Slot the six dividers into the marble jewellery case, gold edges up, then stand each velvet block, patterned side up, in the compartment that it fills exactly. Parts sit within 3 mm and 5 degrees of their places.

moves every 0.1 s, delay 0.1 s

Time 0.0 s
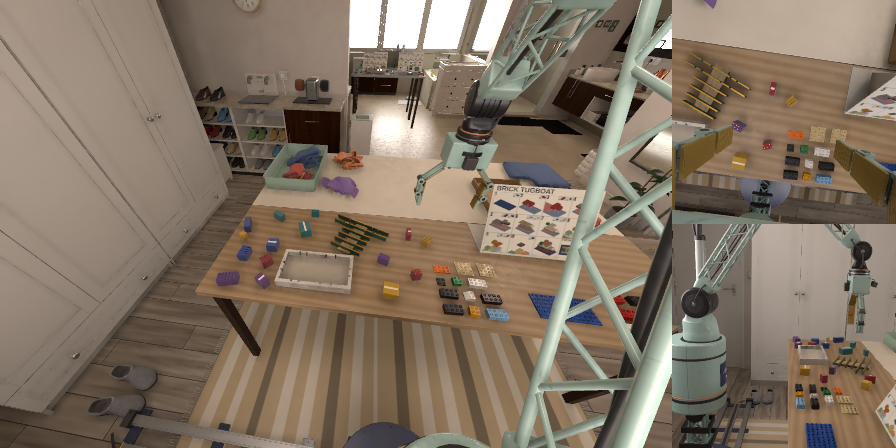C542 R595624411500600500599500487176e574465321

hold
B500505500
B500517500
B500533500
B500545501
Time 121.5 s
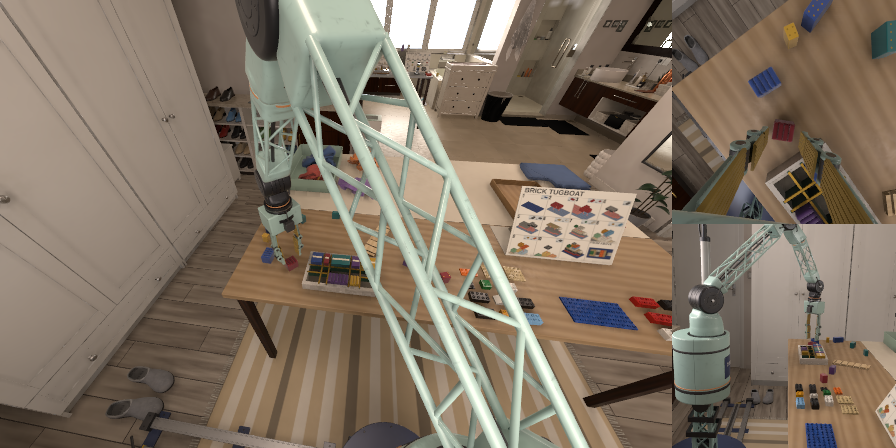C542 R452675397501600500577499564060e488495339

R500500500500500501500
hold
hold
R499506500
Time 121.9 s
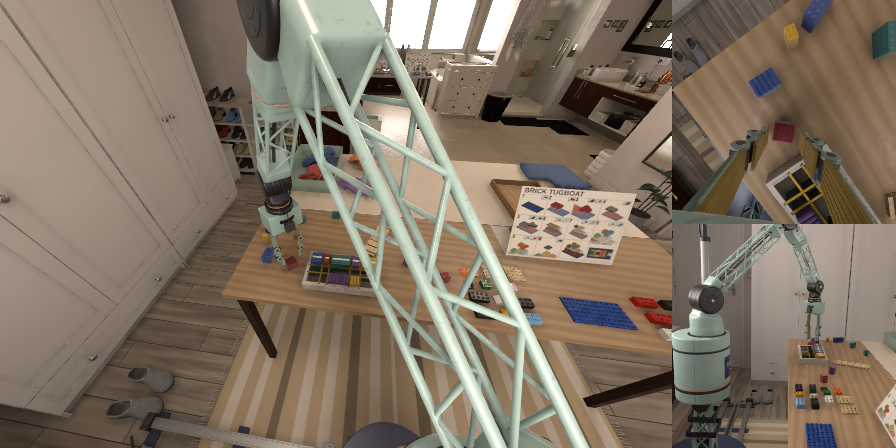C542 R452675397500600500577500564060e488495339

R498513500500499500500
R498516500500498500500
R499513500
R500508500
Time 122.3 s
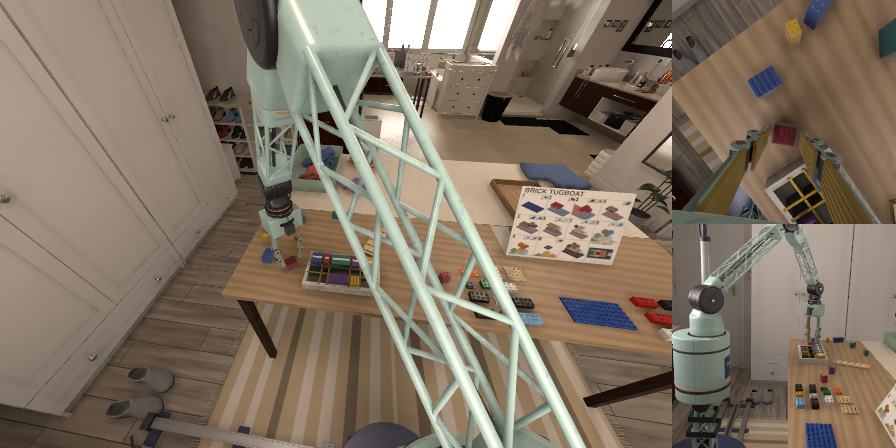C542 R452681397500600500576500565060e486498341

R500505500
R500502499
hold
hold
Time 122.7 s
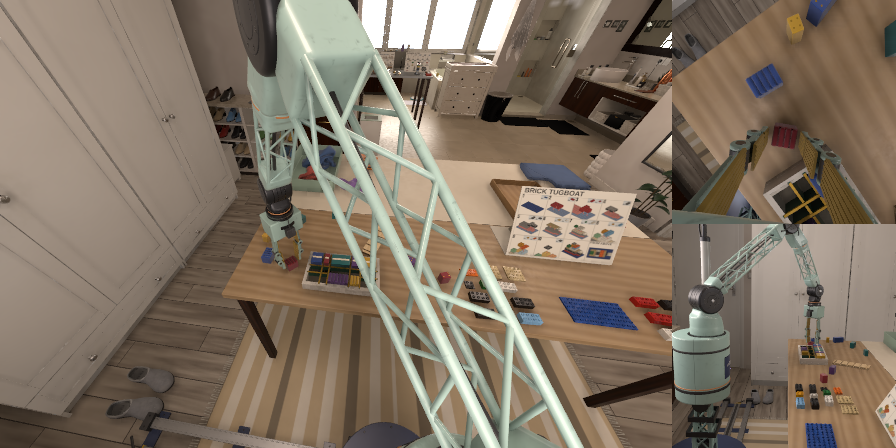C542 R452682397500600500576500565060e486499342

hold
R500500501500500500460
R500500500500500500460
R500500500500500500460
R500500500500500500460
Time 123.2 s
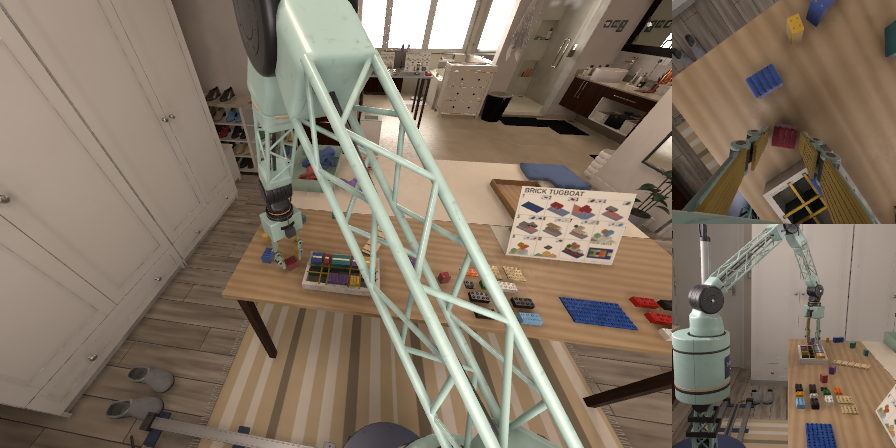C542 R452682397500600500576500565046e486499342

R500500500500500500490
R500500500500500500490
R500495500500500500490
R500487500
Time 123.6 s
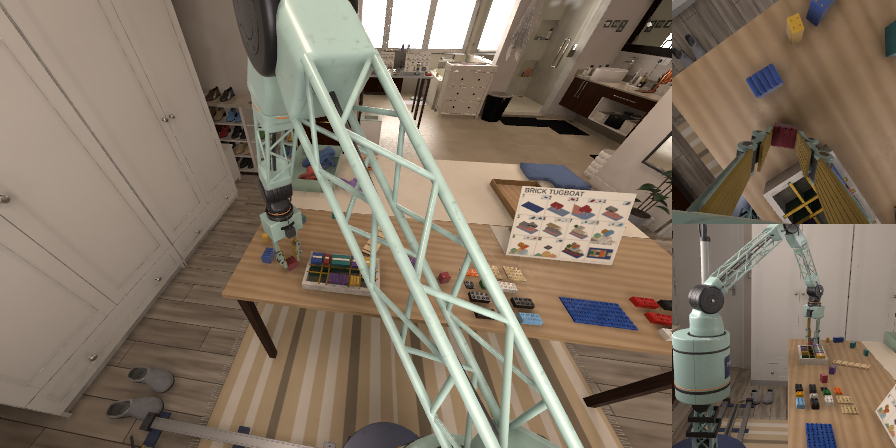C542 R452682397500600500576500565045e486499341

R504476497500505500500
R510466492500513500500
R519466485500521500500
R527474478499527500500
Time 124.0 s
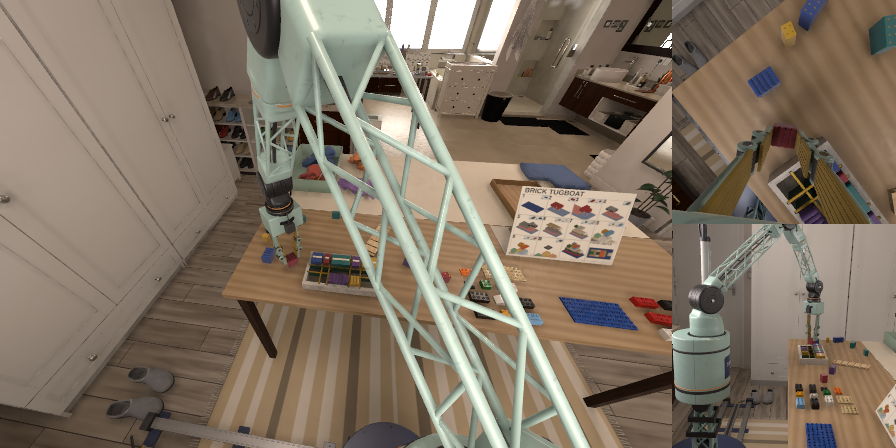C542 R454671395499600501583500555045e492489334

R533487474499530499500
R537495472498531499500
R534499473498529499500
R529502477498524499500
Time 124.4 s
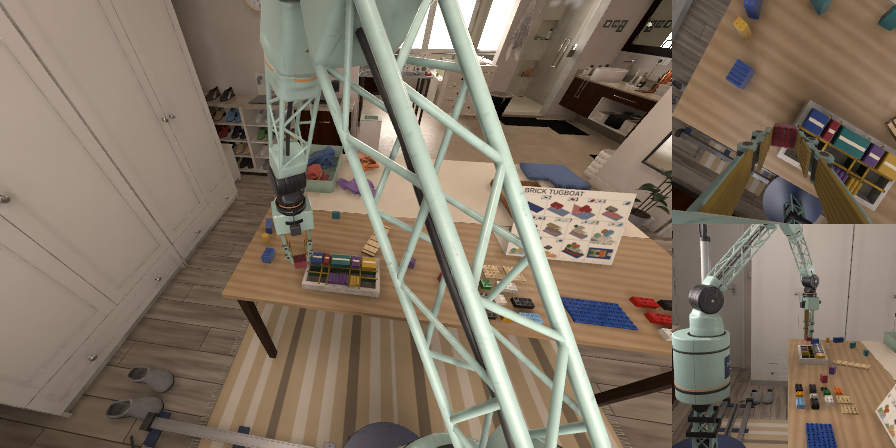C542 R468666384499600501599501515045e500480329

R521503483498518499500
R514504489499513499500
R508505494499508499500
R504505497499504499500
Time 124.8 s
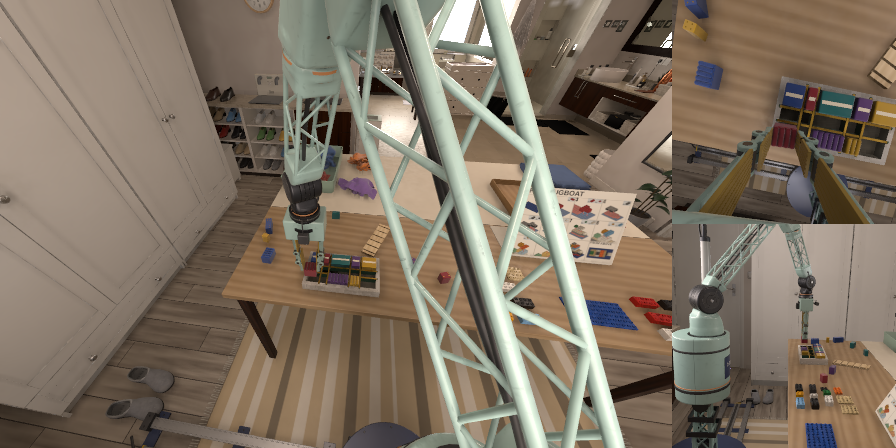C542 R476667378499600501599501489045e503478328

R502504499499502499500
hold
hold
hold
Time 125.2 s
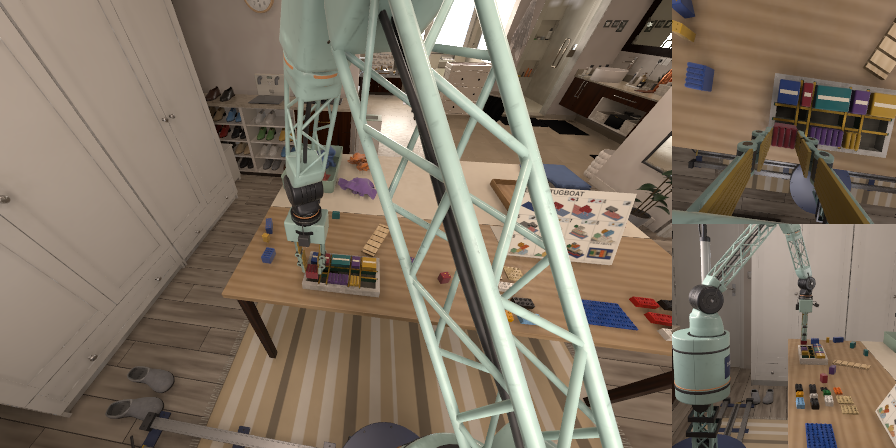C542 R477668377500600500599500488045e503479329

R499505500
R499510500
R500514501
R500514500
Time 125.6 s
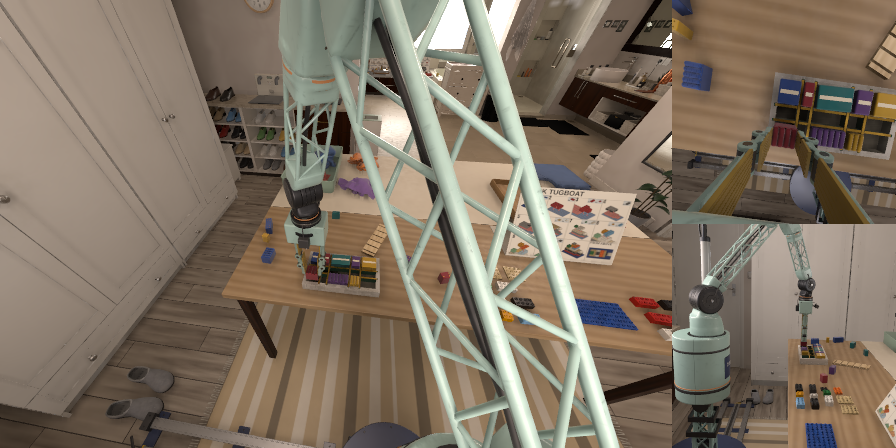C542 R477672378500600499599500488045e501481331

R500513500
R500512500
R500510500
R500509500
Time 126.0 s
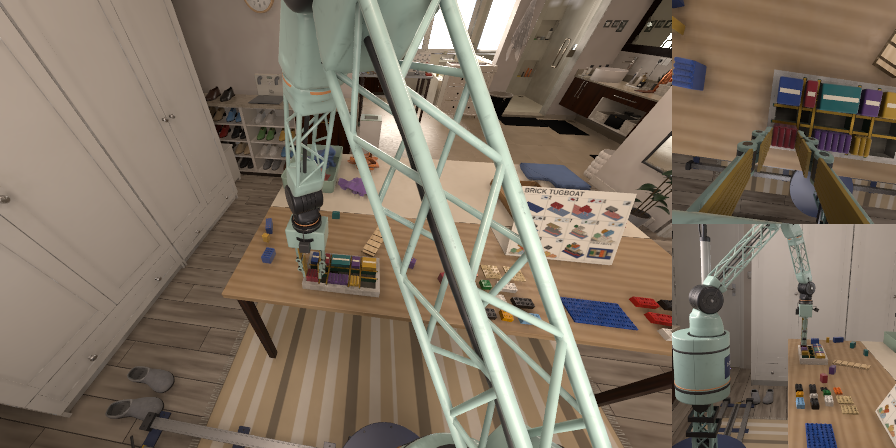C542 R477677377500600500599500488045e500485334

R500507500
R500505500
hold
hold
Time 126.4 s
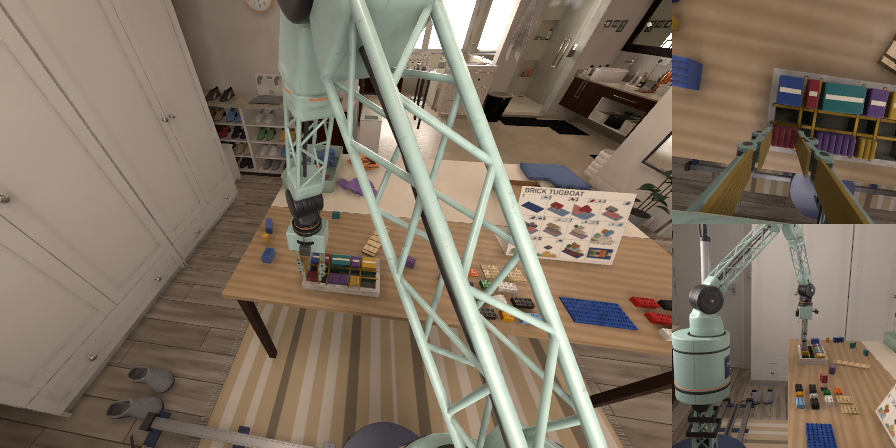C542 R477679378500600500599500488045e499486336

R500501500500500500510
R500500500500500500509
hold
hold
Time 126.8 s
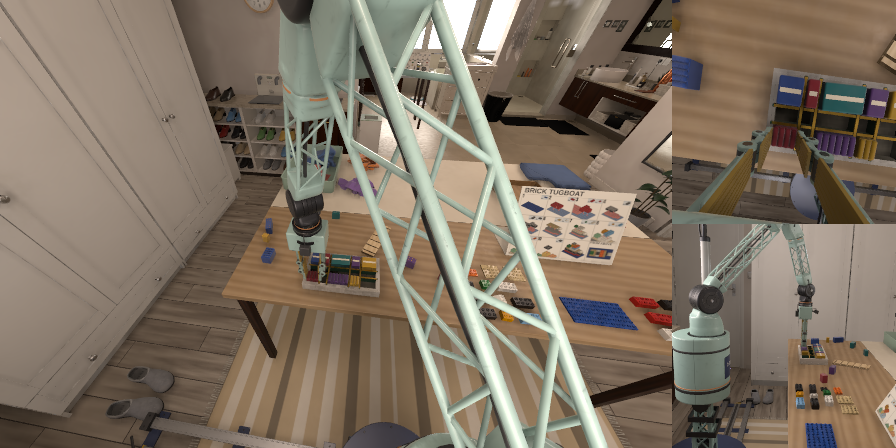C542 R477679377500600500599500488054e499486336

R500499500
R499490501
R495481503
R480481512500501500500
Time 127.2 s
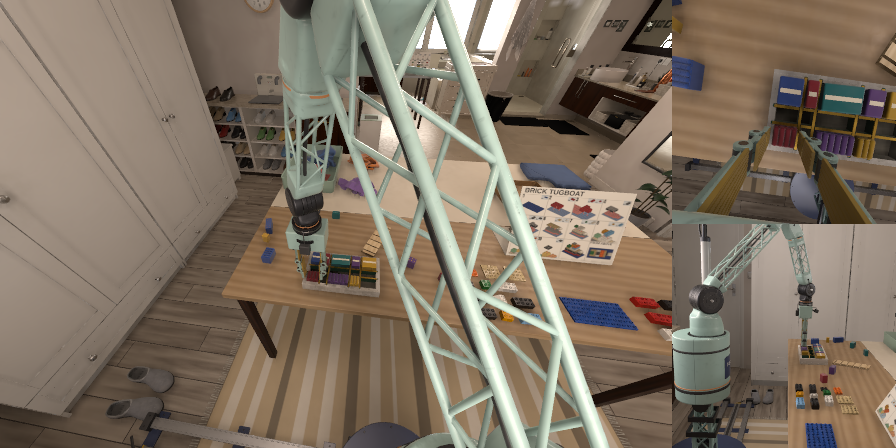C542 R475674378500600500599500487054e500484334

R463490522
R452498529500501499500
R450500530500501500500
R449502530501502501500
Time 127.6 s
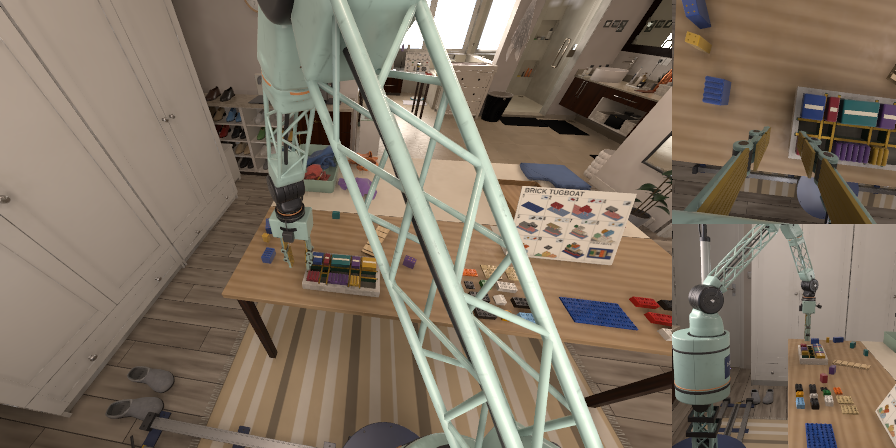C542 R459672388501600499599499486054e491489334

R450503531
R450503530501501501500
R451503530501501501500
R457502526501501502500
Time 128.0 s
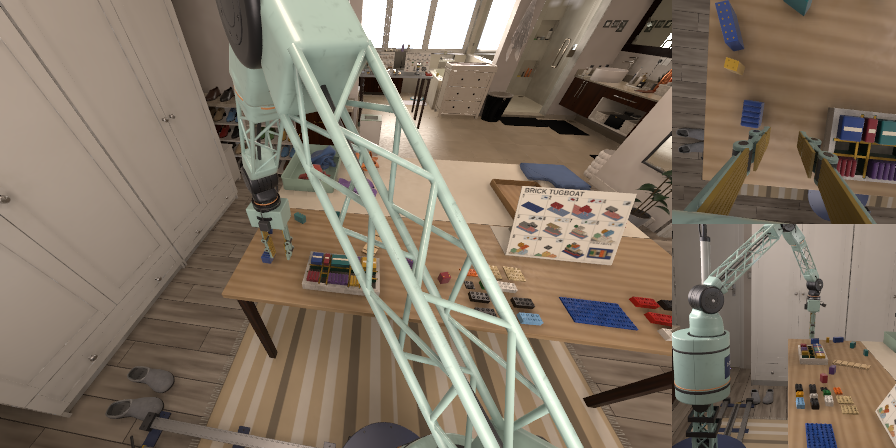C542 R438673400502600498599498484054e481499338

R465502521502501502500
R476503515
R483504509
R492505505
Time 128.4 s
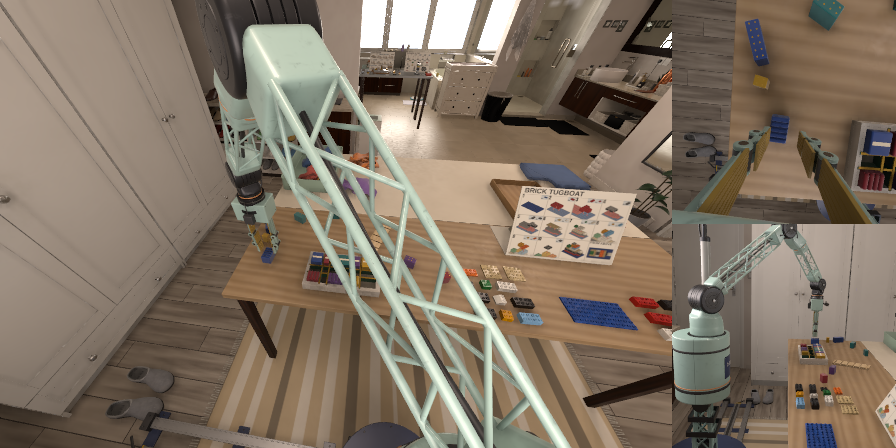C542 R427674407502600499599498483054e475506341

R497504503
R499502501
hold
hold
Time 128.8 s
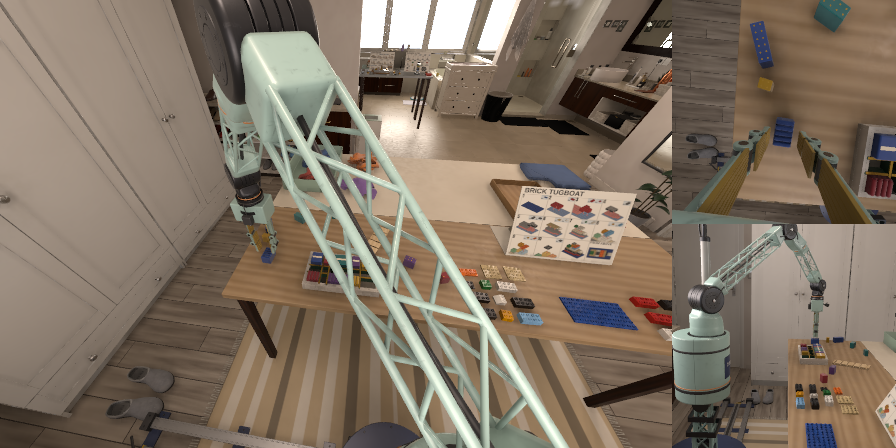C542 R426675408501600500599499483054e475506341

hold
R500507500500501500500
R499513500
R499516500500501500500
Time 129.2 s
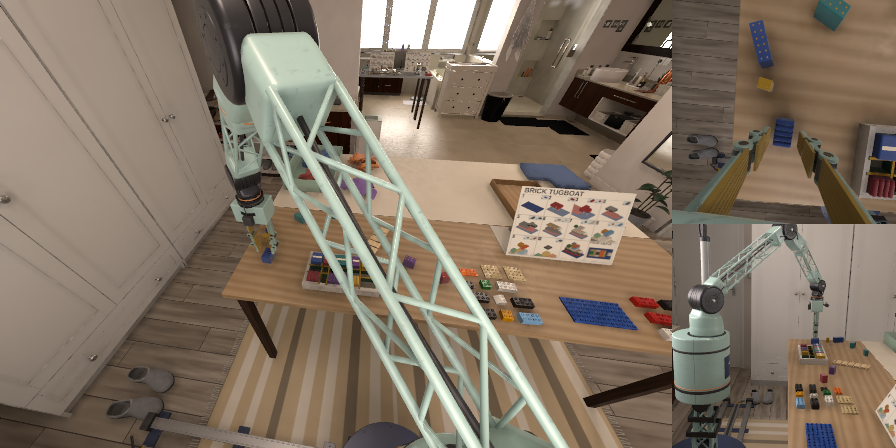C542 R426678408501600500598499482054e474508342

R499513500
R500509500
R500506500
hold
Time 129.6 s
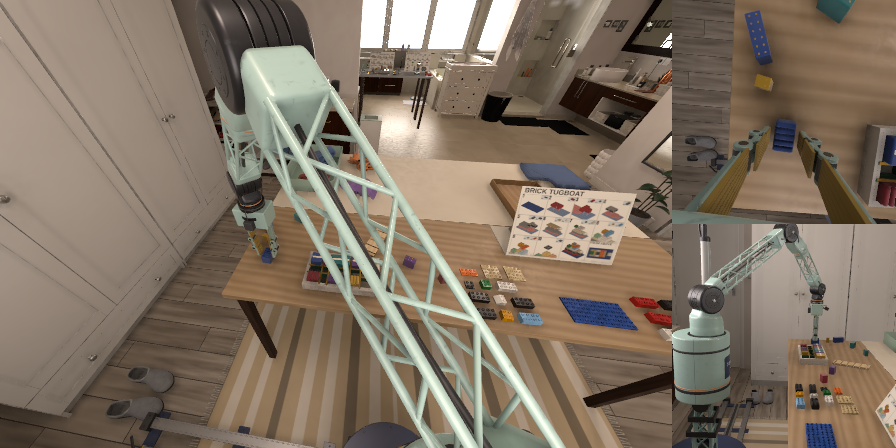C542 R426682408500600500598500482054e473511343

hold
R500500500500500500460
R500500500500500500460
R500500500500500500460
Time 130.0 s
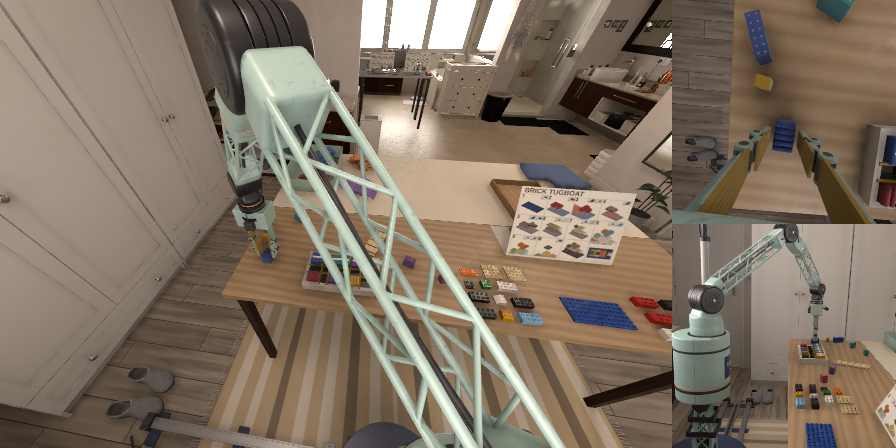C542 R426682408500600500598500482041e473511343

R500500500500500500460
R500499500
R501490500
R503479499500501500500
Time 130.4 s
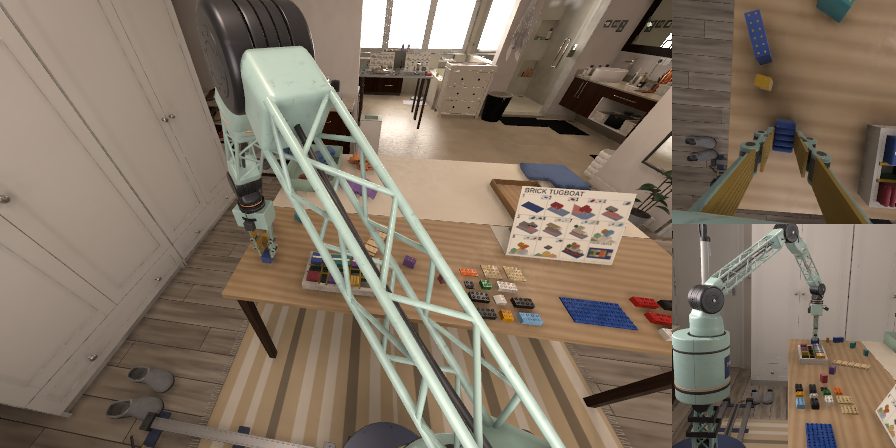C542 R426681408500600500598500482039e473510342

R514467495500506501500
R526464491500512500500
R539470486499517500500
R546482483498520499500
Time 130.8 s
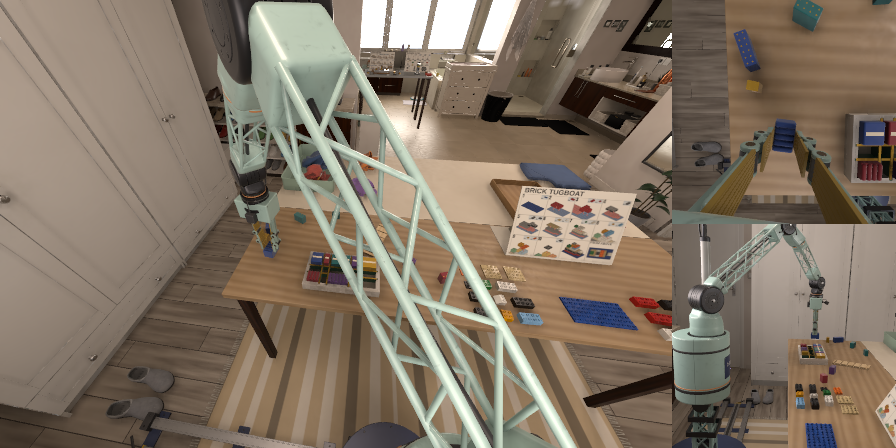C542 R435667404499600502594501467039e482497337

R551494482498522499500
R552498481498522499500
R553500481498521499500
R553500482499521498500
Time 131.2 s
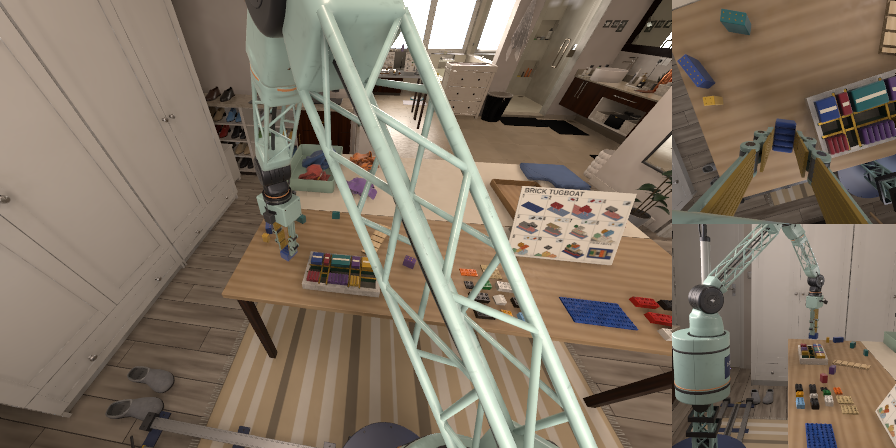C542 R457666397498600501580502439039e494487334

R553500481499522498500
R553501481499522498500
R552501481498521498500
R552501481498521498500
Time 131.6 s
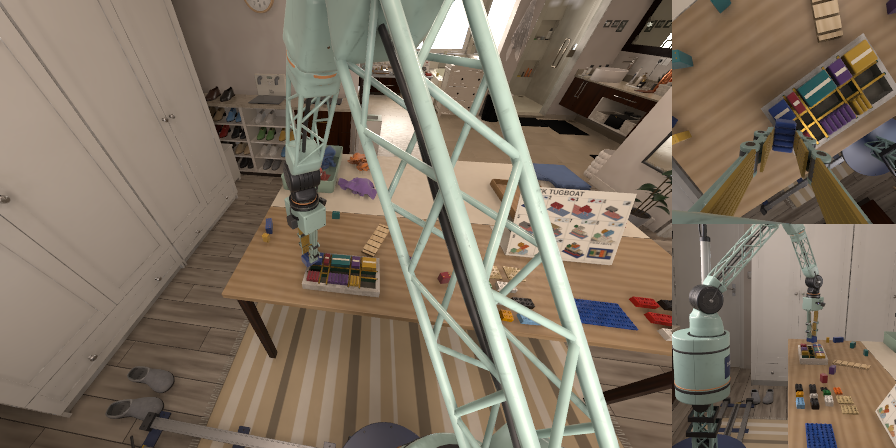C542 R482666388499600501554501416039e506480332

R552500481499521498500
R553500481499521499500
R553501481499521499500
R553501482499522498500
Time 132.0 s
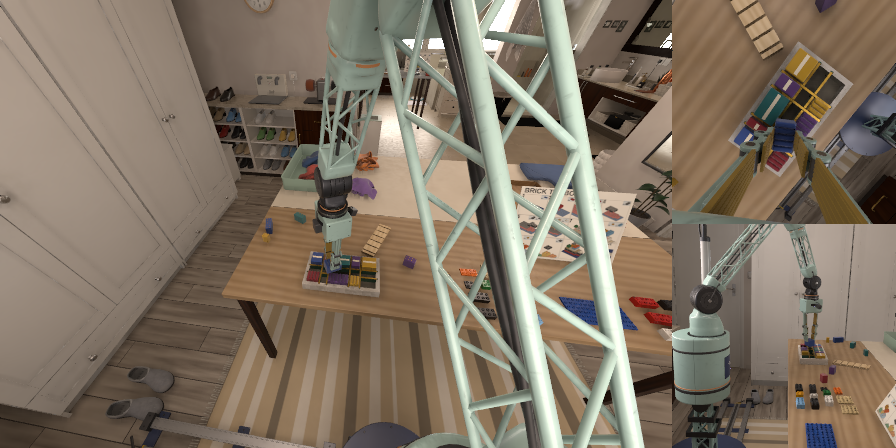C542 R501666381498600501529502404039e519475331

R552500481499522498500
R551500482499521498500
R544500484499518498500
R535501488498514498500
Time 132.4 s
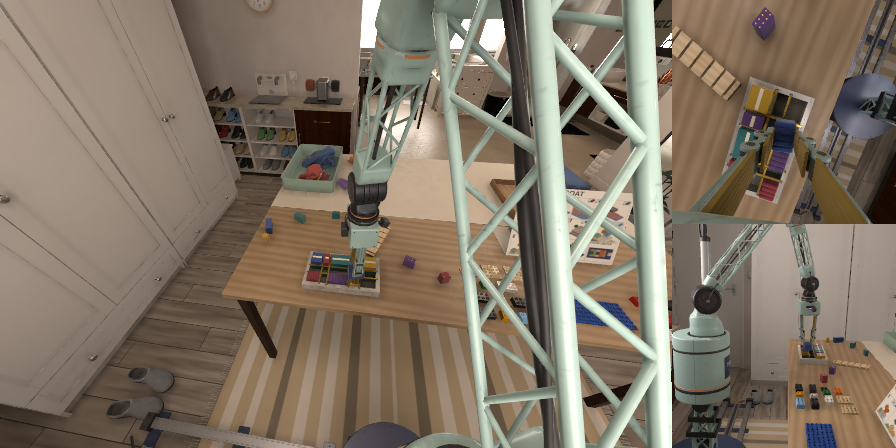C542 R521666374498600501500501400039e532471330

R525504491498510498500
R517505495499507498500
R508505497500504498500
R503504499500502499500
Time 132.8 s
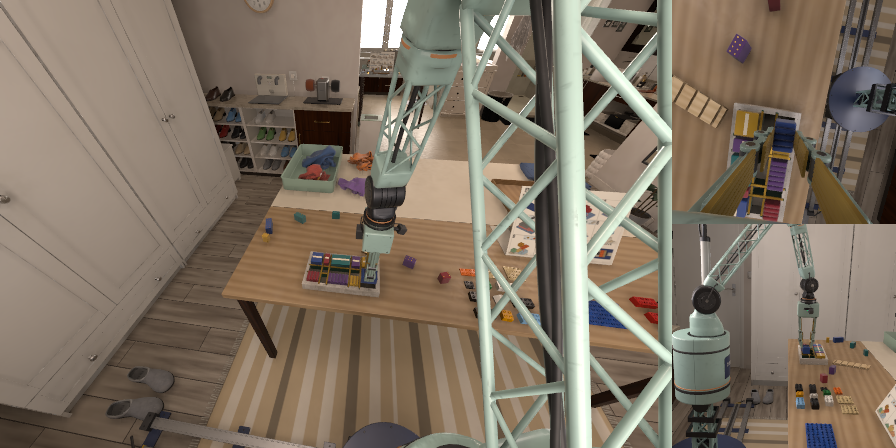C542 R529667371500600500488500401039e536472331

hold
hold
R500500500
hold
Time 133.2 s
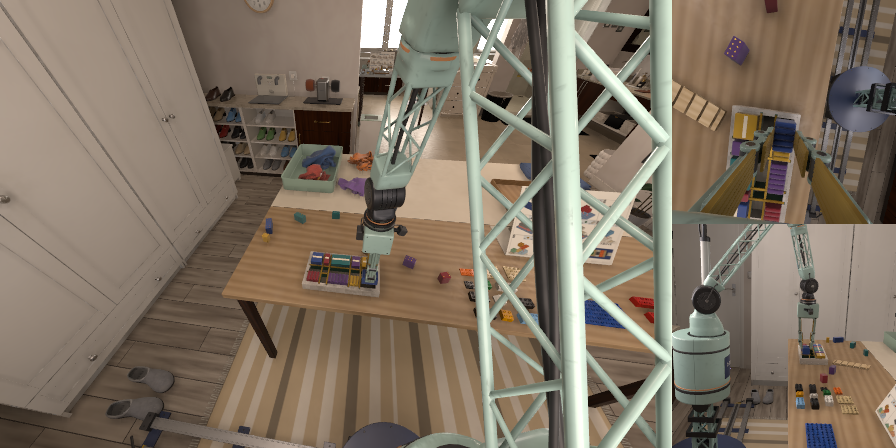C542 R529668371500600500488500401039e536472332

R500501500
R500505500
R499510500
R499514500
R500514500
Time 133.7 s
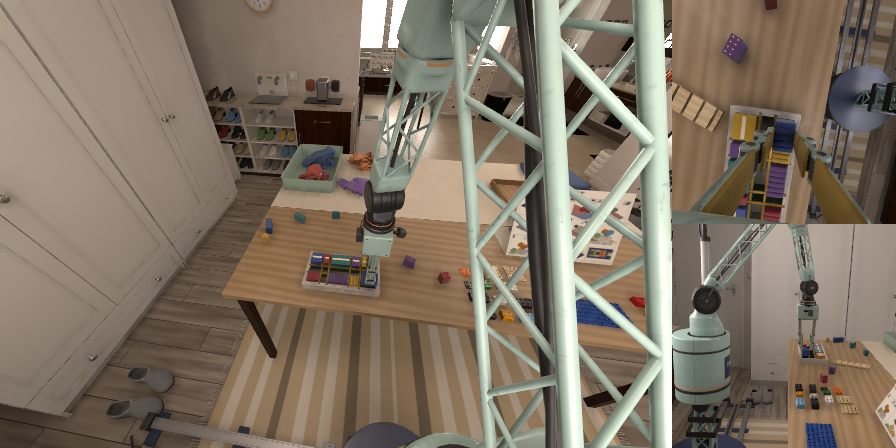C542 R529672371500600500488500401039e535475335

R500513500
R500512500
R500511500
R500509500
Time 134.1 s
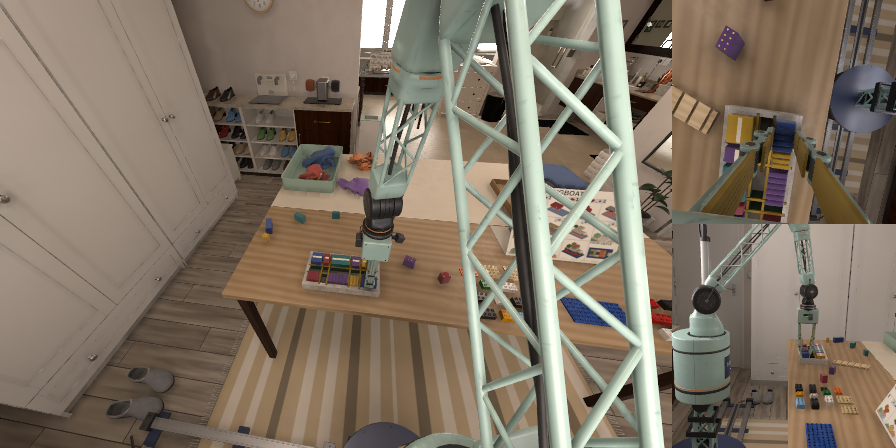C542 R529677371500600500488500401039e535479339

R500507500
R500505500
hold
hold
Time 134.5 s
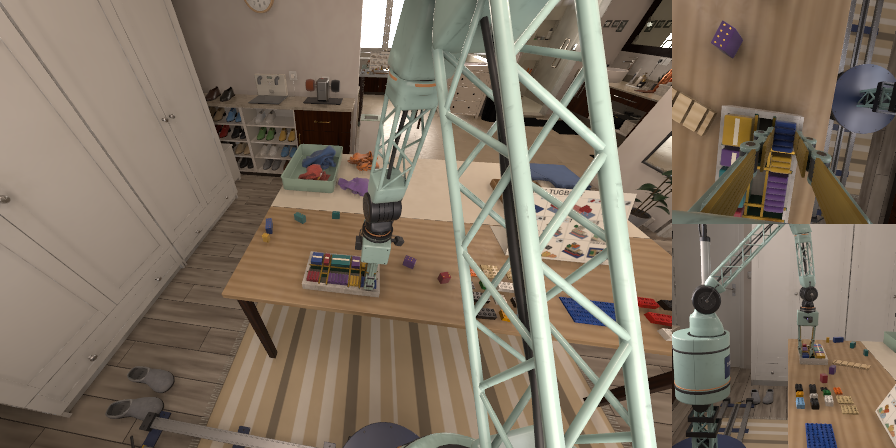C542 R529679371500600500488500401039e534480341

hold
R500501500500500500533
hold
hold
hold
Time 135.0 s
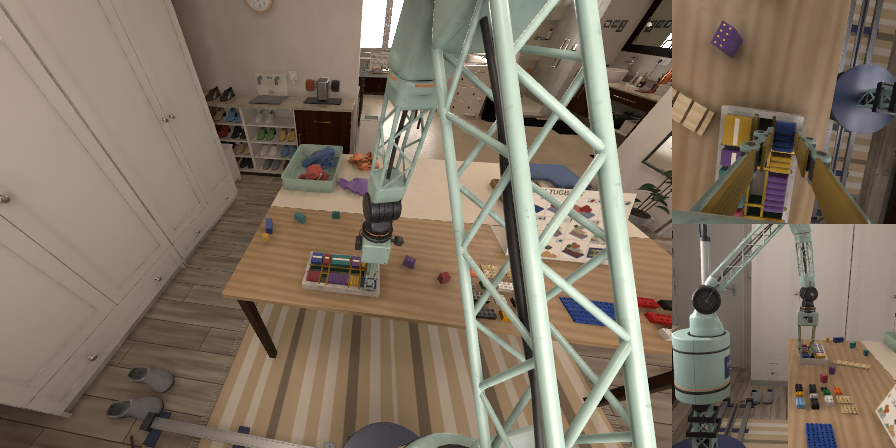C542 R529679371500600500488500401044e534480341

hold
hold
hold
hold
R500494501
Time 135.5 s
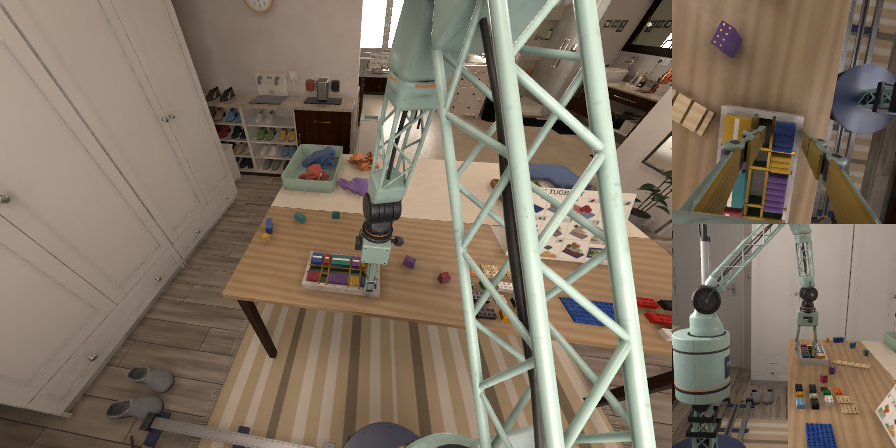C542 R529679371500600500488500401072e534480341

R499485501500499500500
R492481510500496500500
R481485525500492500500
R471493539500488500500
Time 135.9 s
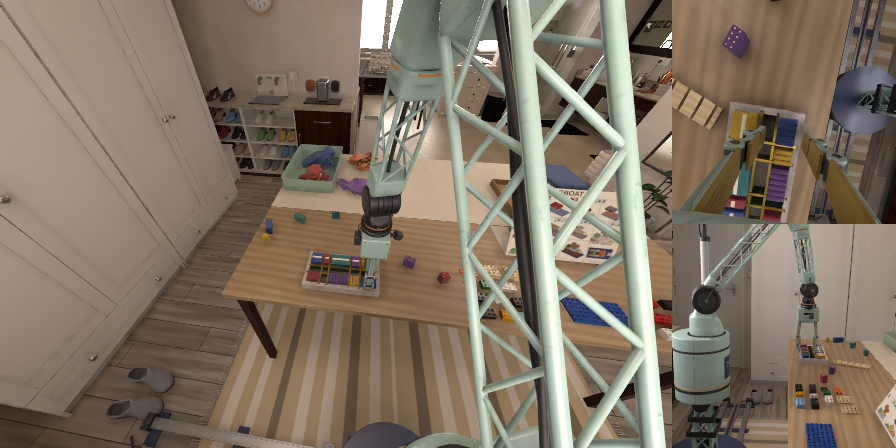C542 R526673376500600500493500400072e533477337

R466498543500487500500
R466500544500487500500
R466502544500486500500
R466501544501486501500
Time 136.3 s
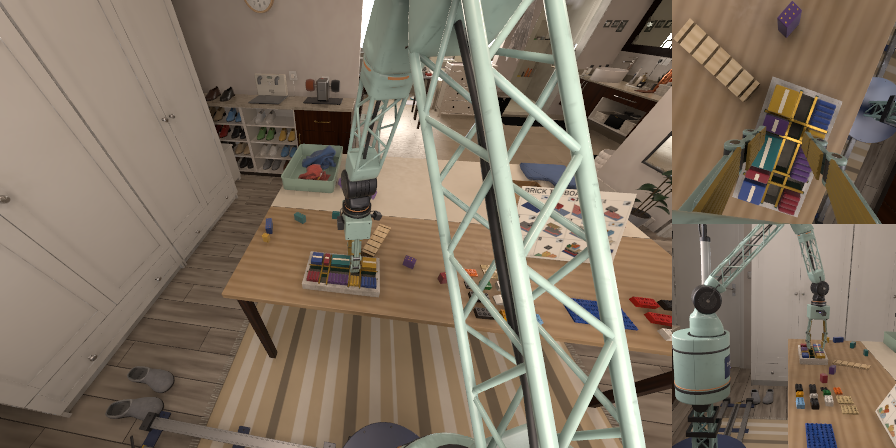C542 R512672394501600499513498401072e525483342

R466502544502486501500
R467501544502486501500
R466501543502486501500
R466502543502487502500
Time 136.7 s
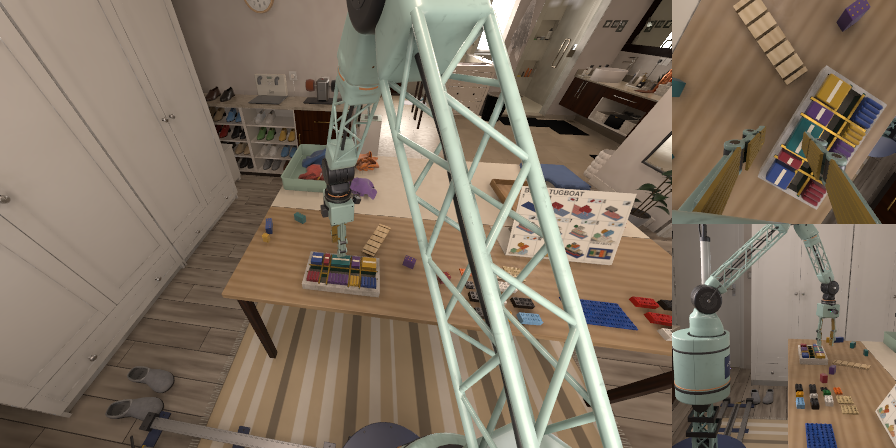C542 R498672412501600498533498406072e517491348

R466502543502487502500
R466502544502487501500
R466501544502486501500
R466501544502486501500
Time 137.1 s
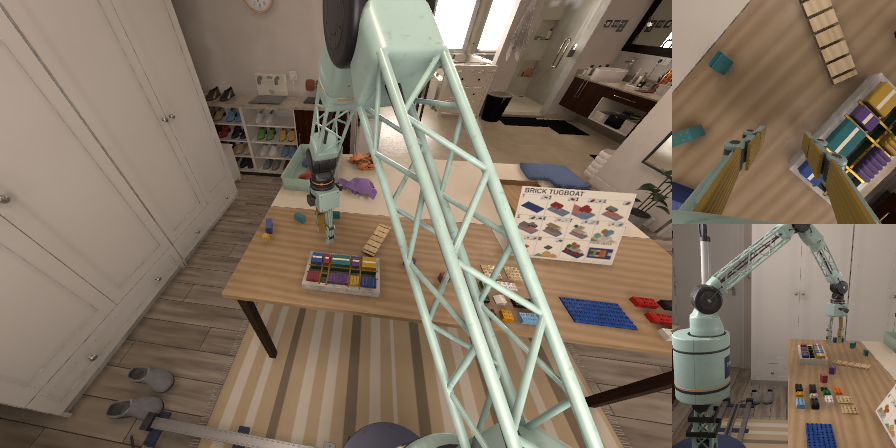C542 R483673430501600498550498414072e510502355

R467502544502486502500
R467503544502487502500
R467502544502487501500
R466502544502486501500
